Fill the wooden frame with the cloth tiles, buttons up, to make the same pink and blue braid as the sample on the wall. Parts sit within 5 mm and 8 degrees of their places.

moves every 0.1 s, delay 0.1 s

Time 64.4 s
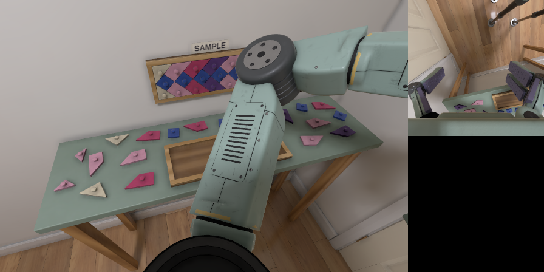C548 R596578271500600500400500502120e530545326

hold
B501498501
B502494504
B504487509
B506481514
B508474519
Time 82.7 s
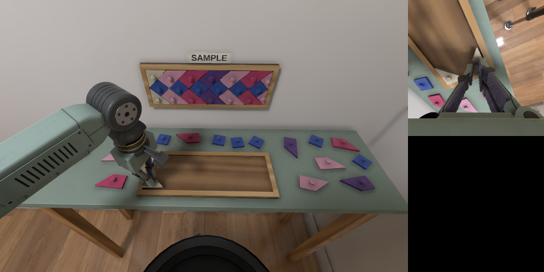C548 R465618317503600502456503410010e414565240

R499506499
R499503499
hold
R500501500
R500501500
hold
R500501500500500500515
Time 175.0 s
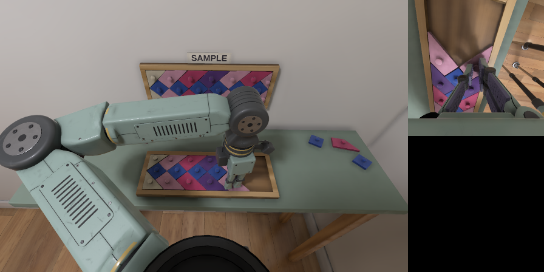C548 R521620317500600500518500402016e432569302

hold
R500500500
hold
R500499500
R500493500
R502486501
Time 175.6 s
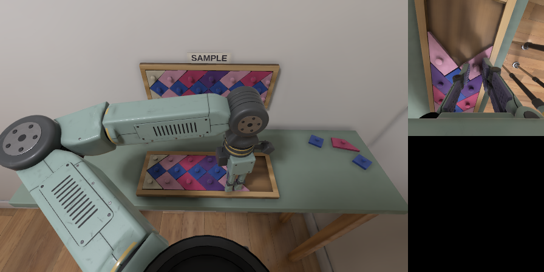C548 R521620317500600500518500402025e432568302

R510482506500505500500
R521482512500511500500
R535485519500518500500
R545489524500523500500
R549493526500527500500
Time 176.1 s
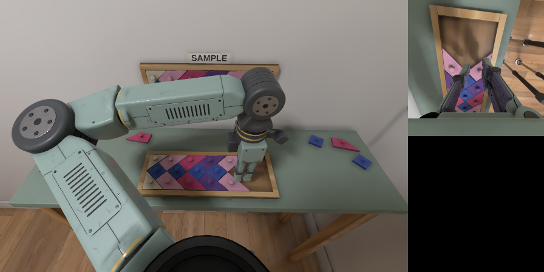C548 R531612322500600500500500400025e445563314

R551495528500530500500
R550497527501530500500
R550499527501530500500
R552501528501531499500
R552502528500531499500
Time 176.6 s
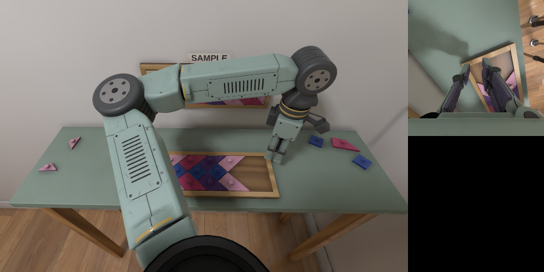C548 R557610337500600500450499413026e471564330

R550503527501530500500
R550503528501530500500
R550505528501530499500
R549507527501530499500
R546510525501528499500
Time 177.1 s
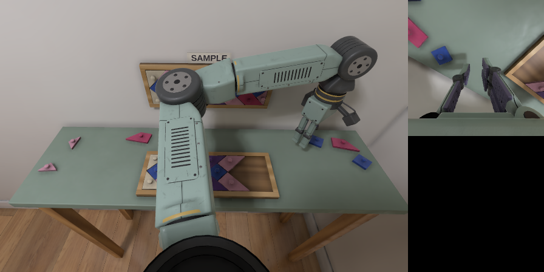C548 R583611351500600499413499451026e499566336

R538511521501522499500
R526512516501516499500
R516512510501510499500
R507508505501505500500
hold
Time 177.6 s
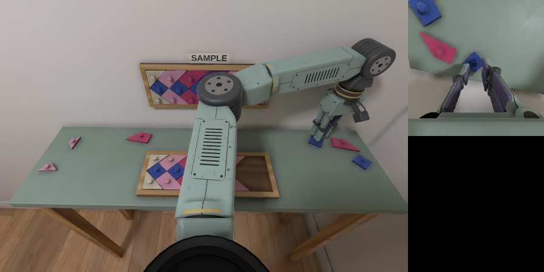C548 R598617359500600499402500480025e512568336

hold
hold
R501507500
R501513499500500499500
R501514499
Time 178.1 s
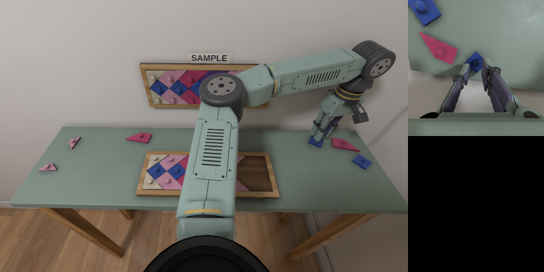C548 R598619359500600500402500481026e512570336

R500510500
R500506500
hold
hold
hold
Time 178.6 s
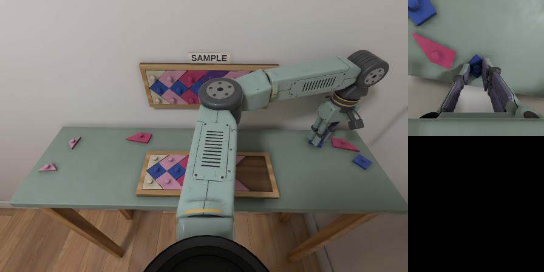C548 R598622359500600500402500481026e511571336

R500500500500500500475
hold
hold
hold
hold
hold
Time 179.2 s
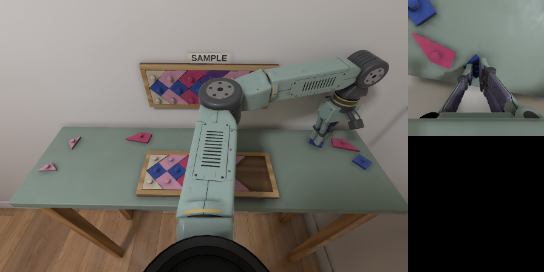C548 R598622359500600500402500481012e511571336

hold
hold
R500496500
R500490500
R495482498
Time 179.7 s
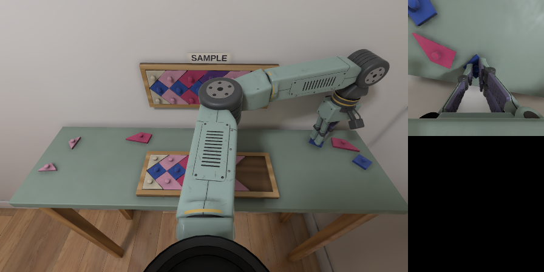C548 R598621359500600500402500481011e511570336

R486477494500501500500e486491500
R472477487500502500500e472494501
R460482481500504500500e459494500
R450487478500505501500e447482495
R446491476499505501500e445483492
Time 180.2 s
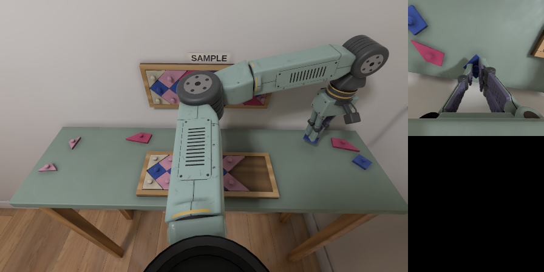C548 R583611352501600501401501486011e495565335

R444495475499505501500e443491489
R445498475498505500500
R445500475499505501500
R445500474499505501500
R445502475499506501500e446491473
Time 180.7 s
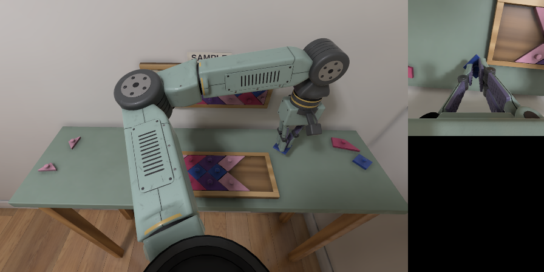C548 R555609339501600501400501494011e466563328

R445504475498506501500e445490468
R447505476499505501500
R454507479499504500500
R463509483499503500500
R475509488499502500500
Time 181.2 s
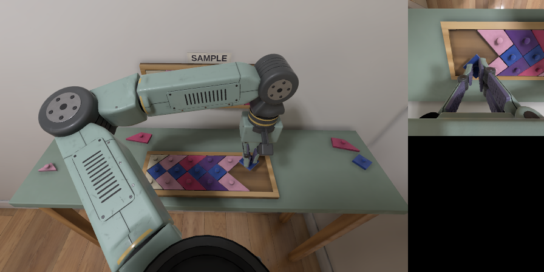C548 R531612327501600501400501502011e442564312

R486507493499502501500
R494504498
hold
hold
hold
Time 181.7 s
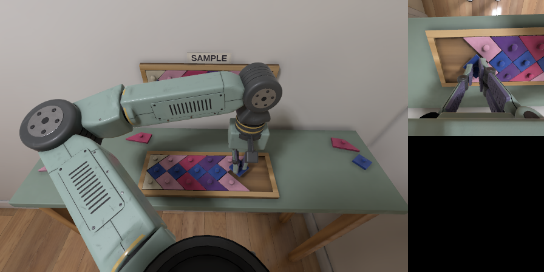C548 R527614326500600500400500504011e439566309

R501509500501497500500
R502517499500496500500
R501517499500497500500
R499510501
R498505501
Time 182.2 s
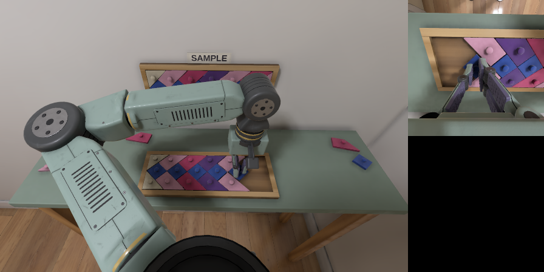C548 R527620326500600500400500500011e439568309

R499503501
R500502500
hold
hold
R500500500500500500514
hold
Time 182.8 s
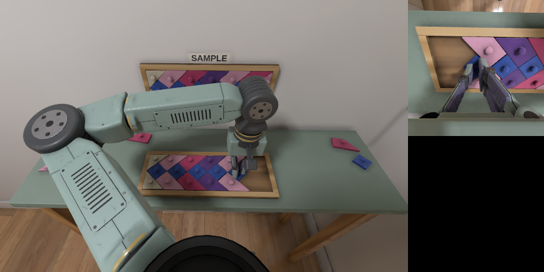C548 R527620326500600500400500500011e439568309

hold
hold
hold
hold
R500497500
R500490500
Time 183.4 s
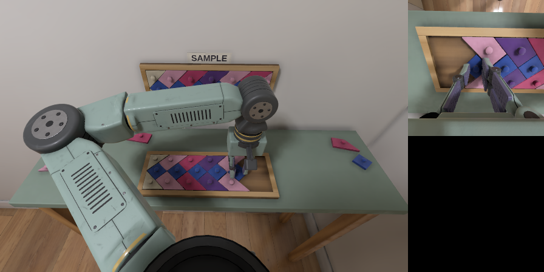C548 R527620326500600500400500500025e439568309

R506483502
R517481505500502500500
R531484510500504500500
R542488513500506500500
R549491516500506500500
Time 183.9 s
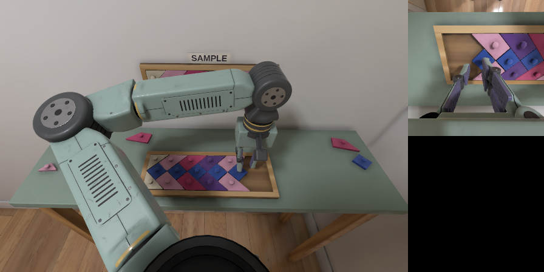C548 R536613329500600500400500504025e449563317

R553494517500507500500
R553496517500507500500
R554497517501508499500
R553498517501508499500
R553500517501508499500
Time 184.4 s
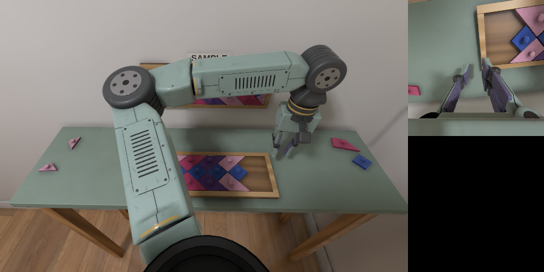C548 R562610337500600500401500517025e476560331

R553501517500508499500
R552502517500508499500
R553503517501508499500
R552504517501508500500
R552505518501507499500
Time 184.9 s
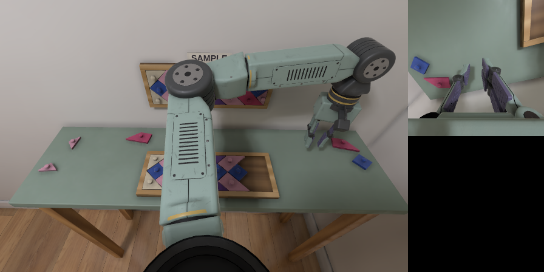C548 R590610346500600499405500531025e504561335

R552506518501507499500
R550508517501507499500
R545510514501507500500
R533511511501505499500
R522512508501503499500
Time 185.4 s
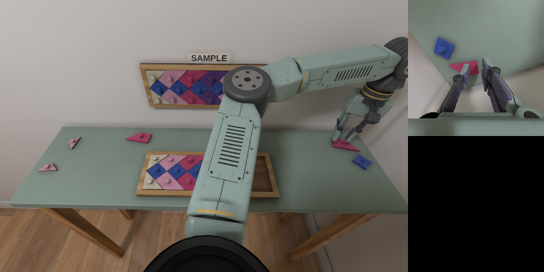C548 R614614354499600499409500542025e529564331

R511510506501502499500
R504506503
R501501501
hold
hold
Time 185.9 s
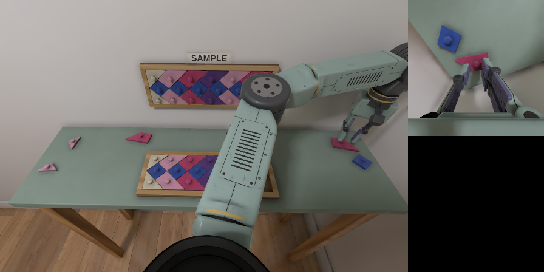C548 R619617356500600500410500544025e533565331

R499507500
R499513500
R499514500
R500510501
R500506500
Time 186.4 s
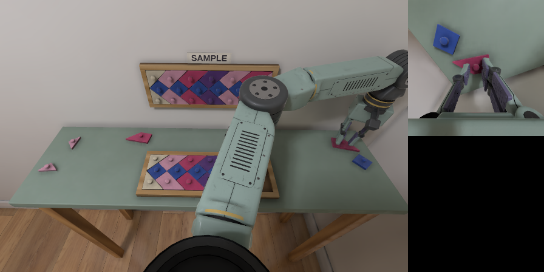C548 R619622356500600500410500544025e532567331

hold
hold
hold
R500500500500500500475
hold
hold
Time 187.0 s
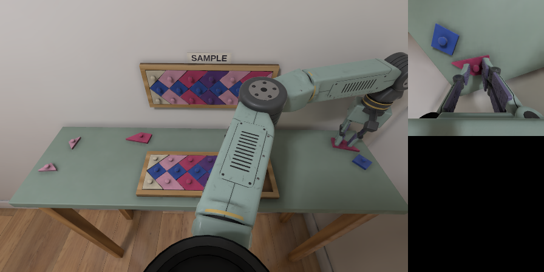C548 R619622356500600500410500544020e532568331

hold
hold
hold
hold
hold
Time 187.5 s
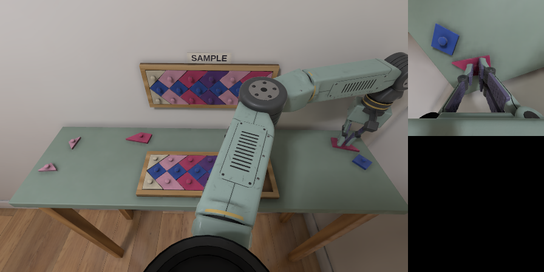C548 R619622356500600500410500544011e532568331

R500496500
R500490500
R495482499500498500500
R487478497500495500500
R473478494500490500500
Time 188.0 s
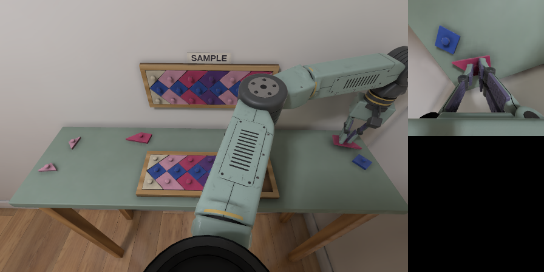C548 R616616355500600500409500542011e529564332

R459482490500486500500
R450487488499483500500
R448491487499482501500
R447494487499481501500
R445496486499480501500
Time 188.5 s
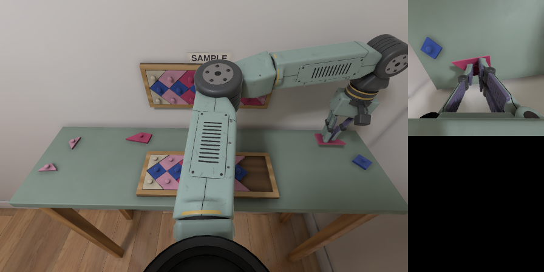C548 R593610349500600501401500514011e504559335

R445497486499479500500
R446499486499480501500
R446501487499480501500
R446502487499480501500
R445503487499480500500
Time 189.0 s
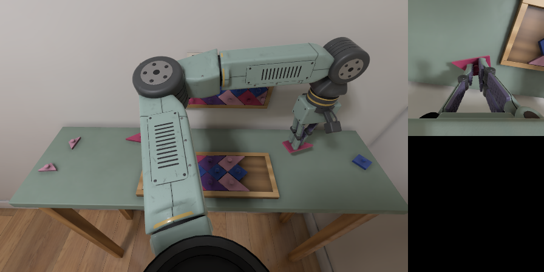C548 R565609342500600501402500478011e476557330

R447503486499480500500
R449505487499481500500
R455506489499484501500
R463508491499487501500
R475509493499491500500
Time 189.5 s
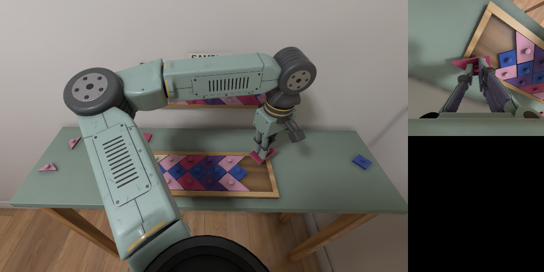C548 R541612336500600501413500450011e453557318

R486507496500495500500
R494504499
hold
hold
hold
R500508500500498500500
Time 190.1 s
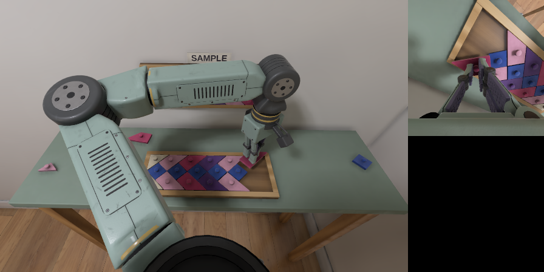C548 R537614335500600501416500446011e449558316

R500517500500497500500
R498517501
R498510501
R498505501
R499504500
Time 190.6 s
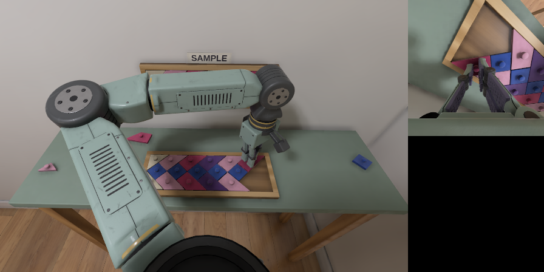C548 R537620335500600501417500444011e448561316

hold
hold
R500501500500500500514
hold
hold
R500500500
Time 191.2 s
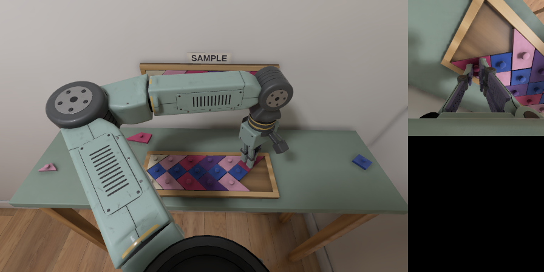C548 R537620335500600500417500444017e448561316

hold
hold
R499499500
R499493500
R498486501
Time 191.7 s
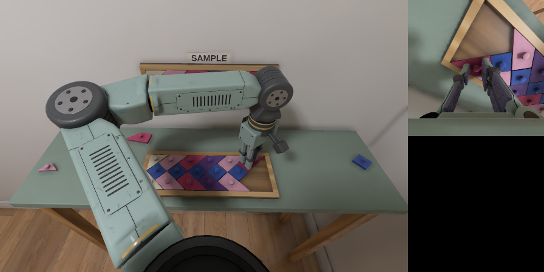C548 R536620335500600500417500444025e448561316

R490482503e494497494
R479482506500501500500
R464486509
R454490512500502500500
R448493514500502501500
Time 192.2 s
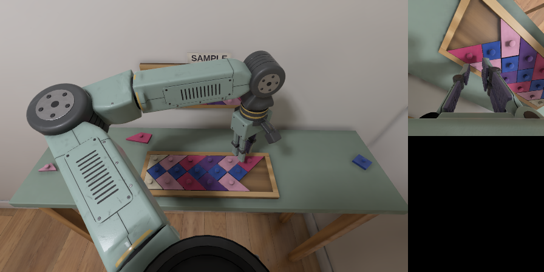C548 R526612338500600501416500445025e438561307

R448495514500502501500
R449497514500502501500
R449498514500502500500
R448499514499502500500e481493467
R449500514500502501500e485488469
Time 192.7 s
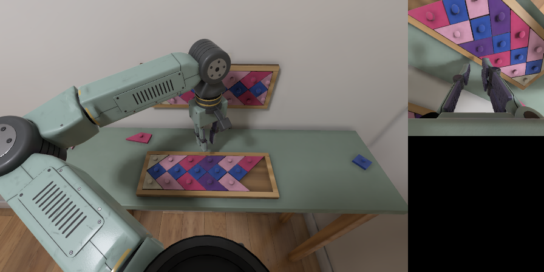C548 R499610345501600500414501449025e426563291

R449500515500502501500
R448502516500503500500
R449503515
R449504515501502501500
R449505516501502501500
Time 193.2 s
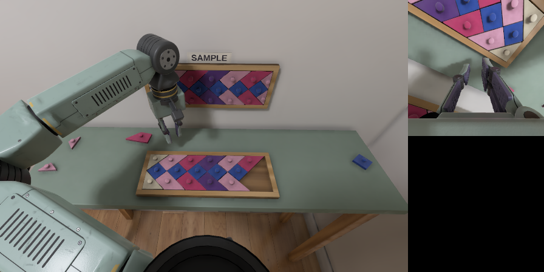C548 R472611353501600500412501452025e420564279

R450507517500502501500
R455509517500502501500
R464510515500502501500
R475510513
R485510510
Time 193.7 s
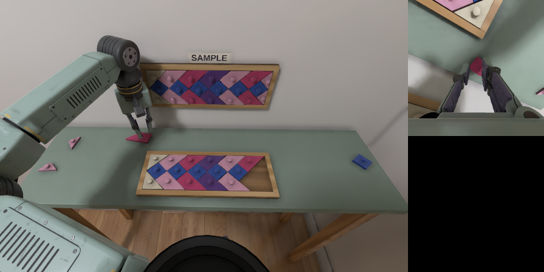C548 R450615360500600499411500455025e419568277

R494506506
hold
hold
hold
R500507500
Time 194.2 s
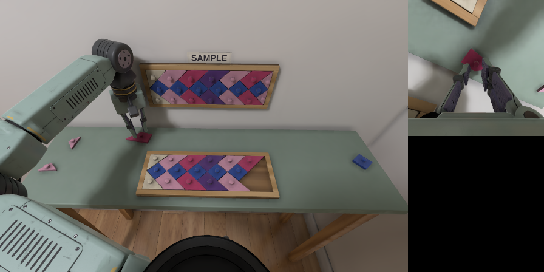C548 R447617362500600500411500455025e419569278

R500513499
R501514499
R501510500
R500505500
hold
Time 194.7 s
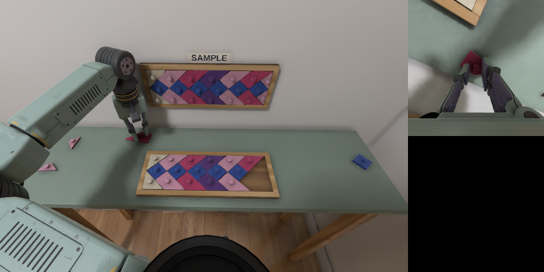C548 R447622362500600500411500455025e418571278

hold
R500500500
R500500500500501500475
hold
hold
hold
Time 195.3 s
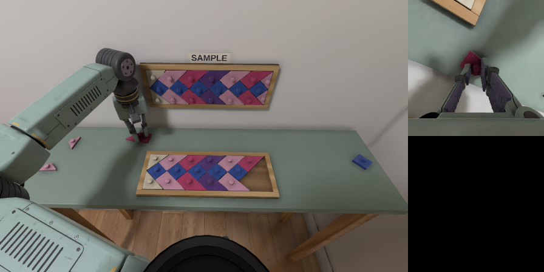C548 R447622362500600500410500456013e418571277

hold
hold
hold
hold
R500499500
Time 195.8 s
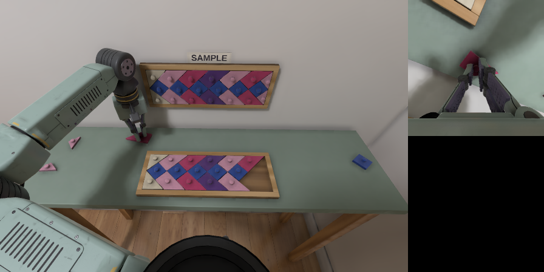C548 R447622362500600500410500456011e418571277

R500494500
R501487500500498500500
R508481496500493500500
R518479491500486500500
R530481484500477500500
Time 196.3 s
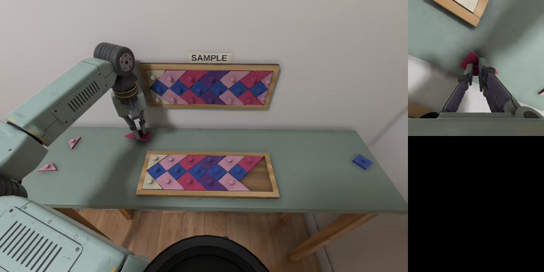C548 R450616361500600500413500450010e419567277

R539485480500471500500
R545489477500465499500
R545493477500463499500
R546495476500461499500
R546496476499461499500
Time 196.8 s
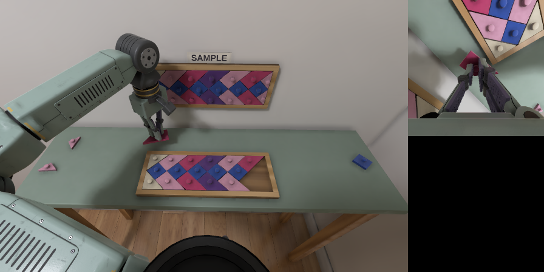C548 R470610351499600501453500412010e420560277

R547497476499461499500
R546498476500462499500
R547499476500461499500
R546500476500461499500
R547501477499461499500e513491521
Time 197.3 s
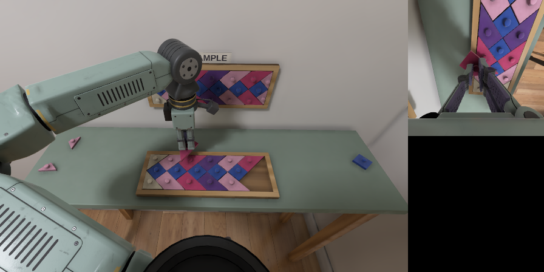C548 R494609339499600500520501402010e425548282

R547501477500461499500e513503528
R546502477500461499500e517502530
R547503476500461499500e521498531
R546503476499461499500e523499532
R545504477500462499500e525504535
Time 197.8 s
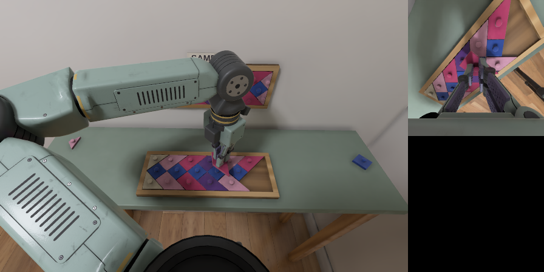C548 R518610327500600500578501437010e435548297

R541505479500465500500e528498532
R536506482500471500500e526498528
R526507487500479499500e520506522
R517507491500486499500e512509516
R507505496e505504507
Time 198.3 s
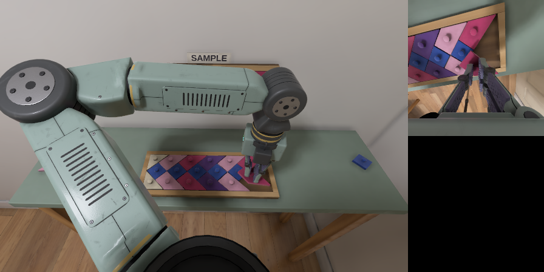C548 R536613317500600500599500483010e446549310

hold
R500500500
hold
R500501500500499500500
R500509500500498500500
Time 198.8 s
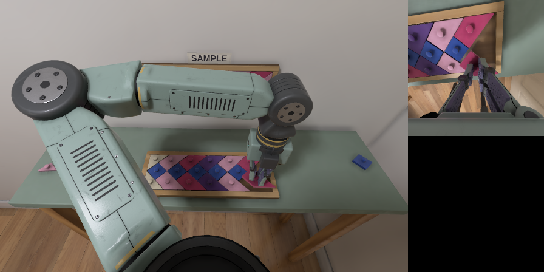C548 R537614317500600500599500487010e447549311

R500516500500497500500
R499515500
R497510499
R497505499
R498503500
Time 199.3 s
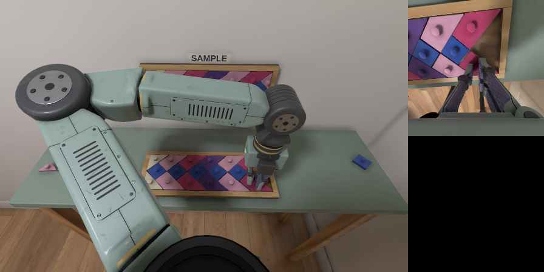C548 R536620316500600500599500489010e446551311

R500502500
R500501500
hold
hold
R500500500500500500514
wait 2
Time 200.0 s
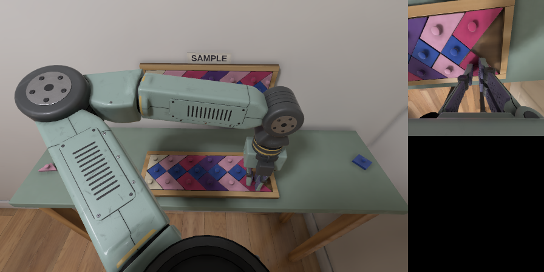C548 R536620317500600500599500489015e446551311

hold
hold
hold
R500496500
R500489500
R493484501500501500500
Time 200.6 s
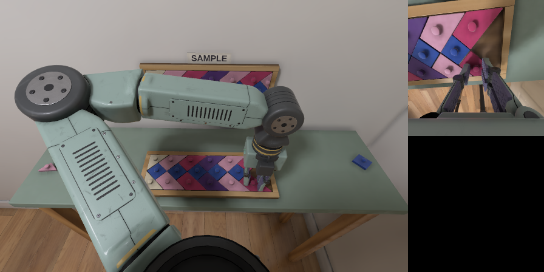C548 R536619316500600500599500489025e446550311

R480483502500504500500
R464486503500507500500
R451489504500511500500
R443492505499514500500e456524453
R442495506499515500500e461528452
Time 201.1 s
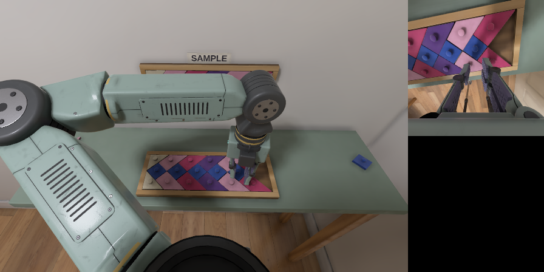C548 R520612318500600500597500477025e430555294

R442497506500515501500e466527451
R440497506500516501500e472522449
R441497506500516501500e478507445
R439499506500517501500e484496442
R441499506500516501500e489494447
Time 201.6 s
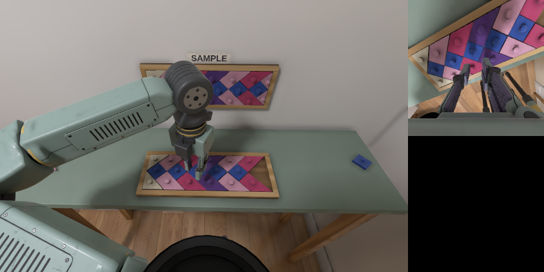C548 R490610321501600500587499451025e416563266

R441499506500516501500e492501454
R441500506500516501500e496496458
R440501506500516501500e498498464
R441500506500516501500e500495469
R440501506500517501500e501496474
